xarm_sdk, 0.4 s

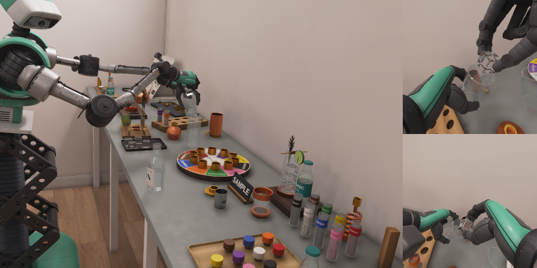R 720 2 244, 35 52 -78, 93 -7 36, 25, tips 15 26 124, 23 67 125, 6 66 125, -10 43 56, -22 41 51. L 756 63 155, 26 -37 -89, -94 10 -32, 53, tips 15 -13 124, 23 -81 125, 6 -81 126, -10 -43 56, -22 -42 51. Base. Camera 140 -1578 568, 37 88 -30, 93 -36 7
right.set_servo_cartesian([720.1, 1.8, 243.6, 155.2, -30.4, 98.6])
right.set_gripper_position(223)
right.move_thumb(15.2, 26.2, 124.2)
right.move_index(23.1, 67.1, 125.3)
right.move_middle(6.3, 65.8, 125.3)
right.move_ring(-10.1, 42.6, 55.7)
right.move_little(-22.0, 41.5, 51.1)
left.set_servo_cartesian([756.1, 62.5, 154.6, -160.3, -18.9, -102.6])
left.set_gripper_position(467)
left.move_thumb(14.7, -13.3, 124.5)
left.move_index(23.2, -80.9, 125.3)
left.move_middle(5.9, -81.3, 125.6)
left.move_ring(-10.2, -42.6, 56.0)
left.move_little(-21.9, -41.7, 50.7)
base.move(0.0, 0.0, 0.0)

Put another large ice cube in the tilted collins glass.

right.set_servo_cartesian([726.5, 10.9, 230.6, 155.2, -30.3, 98.6])
right.set_gripper_position(92)
right.move_thumb(15.6, 41.2, 120.2)
right.move_index(22.4, 61.0, 123.9)
right.move_middle(5.6, 57.5, 122.1)
right.move_ring(-10.6, 42.1, 55.8)
right.move_little(-21.4, 41.0, 51.5)
left.set_servo_cartesian([755.8, 62.8, 155.7, -160.2, -18.9, -102.6])
left.set_gripper_position(339)
left.move_thumb(16.7, -45.2, 117.5)
left.move_index(22.8, -65.8, 123.2)
left.move_middle(5.8, -66.1, 122.2)
left.move_ring(-10.6, -42.1, 56.6)
left.move_little(-21.5, -41.7, 50.7)
base.move(0.0, -0.2, 0.0)
